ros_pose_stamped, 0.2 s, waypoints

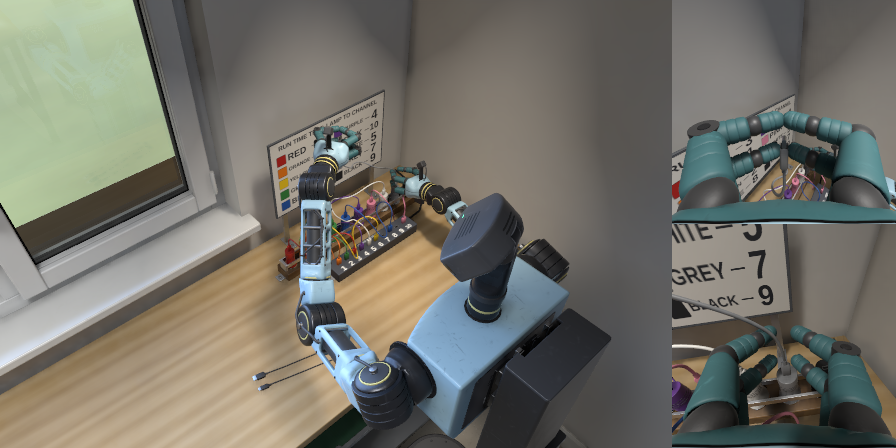R 683 -418 139, 97 -7 -22, -9 -99 -10, 13, tips 19 -15 131, 19 15 131, -19 16 131, -19 -16 131. L 626 -139 472, 57 -82 0, -82 -57 0, 0, tips 19 6 108, 19 -7 108, -19 -10 110, -19 11 109. Base. Camera -267 610 1294, 55 -45 -70, -64 -77 -2
right_pose: {position: {x: 0.6827, y: -0.4175, z: 0.1392}, orientation: {x: -0.779, y: 0.068, z: -0.623, w: 0.012}}
right_gripper: {position: 0.0134}
right_thumb: {thumb_x: 0.0186, thumb_y: -0.0150, thumb_z: 0.1311}
right_index: {index_x: 0.0186, index_y: 0.0147, index_z: 0.1308}
right_middle: {middle_x: -0.0186, middle_y: 0.0156, middle_z: 0.1308}
right_ring: {ring_x: -0.0186, ring_y: -0.0156, ring_z: 0.1308}
left_pose: {position: {x: 0.6261, y: -0.1386, z: 0.4717}, orientation: {x: 0.628, y: -0.327, z: 0.627, w: 0.326}}
left_gripper: {position: 0.0000}
left_thumb: {thumb_x: 0.0186, thumb_y: 0.0059, thumb_z: 0.1085}
left_index: {index_x: 0.0186, index_y: -0.0072, index_z: 0.1082}
left_middle: {middle_x: -0.0186, middle_y: -0.0099, middle_z: 0.1098}
left_ring: {ring_x: -0.0186, ring_y: 0.0105, ring_z: 0.1094}
base: {forward: 0.0000, left: 0.0000, turn_left: 0.000}

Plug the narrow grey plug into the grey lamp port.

right_pose: {position: {x: 0.6815, y: -0.4169, z: 0.1400}, orientation: {x: -0.779, y: 0.068, z: -0.624, w: 0.011}}
right_gripper: {position: 0.0132}
right_thumb: {thumb_x: 0.0186, thumb_y: -0.0145, thumb_z: 0.1312}
right_index: {index_x: 0.0186, index_y: 0.0142, index_z: 0.1310}
right_middle: {middle_x: -0.0186, middle_y: 0.0159, middle_z: 0.1308}
right_ring: {ring_x: -0.0186, ring_y: -0.0159, ring_z: 0.1308}
left_pose: {position: {x: 0.6263, y: -0.1388, z: 0.4715}, orientation: {x: 0.628, y: -0.327, z: 0.626, w: 0.325}}
left_gripper: {position: 0.0002}
left_thumb: {thumb_x: 0.0186, thumb_y: 0.0052, thumb_z: 0.1083}
left_index: {index_x: 0.0186, index_y: -0.0054, index_z: 0.1072}
left_middle: {middle_x: -0.0186, middle_y: -0.0063, middle_z: 0.1069}
left_ring: {ring_x: -0.0186, ring_y: 0.0071, ring_z: 0.1071}
